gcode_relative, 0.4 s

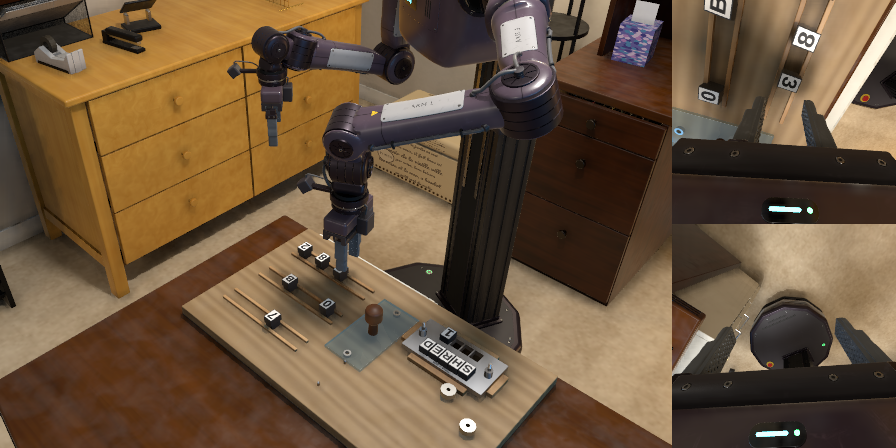R 418 -146 892, 0 0 -100, -34 -94 0, 110. L 409 313 848, 0 0 -100, -76 -65 0, 40. Base. Camera 778 1218 1656, -28 -75 -60, -94 35 1

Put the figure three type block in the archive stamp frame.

T2 G91 G1 X7.8 Y-15.2 Z-7.4 A0.0 B0.2 C-12.1 S39.9
